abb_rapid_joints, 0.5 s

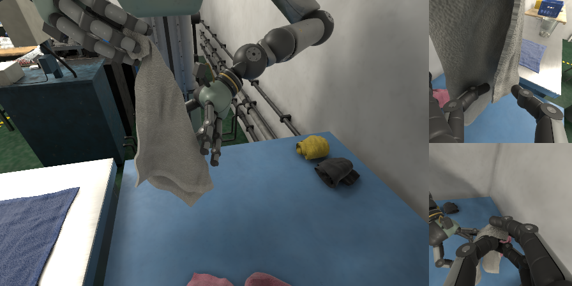R joints 51 50 -41 124 -51 -15 152, 570 -44 1301, 52 74 -44, 85 -40 34, 0, tips 0 -2 143, 23 -8 141, 0 14 149, -23 -10 141. L joints 28 44 -51 115 -33 -15 142, 517 -6 1102, 40 -79 -47, -89 -46 0, 34, tips 0 27 145, 23 -102 129, 0 -25 146, -23 -103 129. Torso joints 936. Base. Camera 904 4 1378, -77 14 -62, 19 98 -2
T_ROB_R: MoveAbsJ [50.7,50.2,-41.4,124.0,-50.8,-14.6,152.5], vmax, fine, tool0;
T_ROB_R: g_MoveTo 0.0;
T_ROB_R: Set_thumb [0.0,-1.9,143.0];
T_ROB_R: Set_index [23.0,-7.9,141.4];
T_ROB_R: Set_middle [0.0,14.2,149.4];
T_ROB_R: Set_ring [-23.0,-9.5,140.6];
T_ROB_L: MoveAbsJ [28.1,44.2,-50.5,115.2,-32.5,-14.8,141.7], vmax, fine, tool0;
T_ROB_L: g_MoveTo 34.0;
T_ROB_L: Set_thumb [0.0,26.6,144.6];
T_ROB_L: Set_index [23.0,-102.5,128.8];
T_ROB_L: Set_middle [0.0,-25.0,146.5];
T_ROB_L: Set_ring [-23.0,-102.6,129.0];
Set_torso [936.1];
Set_base [0.0,0.0,0.0];

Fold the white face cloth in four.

T_ROB_R: Set_thumb [0.0,16.3,131.4];
T_ROB_R: Set_index [23.0,-9.0,140.5];
T_ROB_R: Set_middle [0.0,-8.2,140.0];
T_ROB_R: Set_ring [-23.0,-10.5,140.5];
T_ROB_L: MoveAbsJ [28.1,44.3,-50.4,115.1,-32.6,-14.7,141.8], vmax, fine, tool0;
T_ROB_L: g_MoveTo 34.3;
T_ROB_L: Set_thumb [0.0,27.1,144.7];
T_ROB_L: Set_index [23.0,-102.2,128.8];
T_ROB_L: Set_middle [0.0,-25.4,146.6];
T_ROB_L: Set_ring [-23.0,-102.8,128.7];
Set_base [0.0,0.1,0.0];
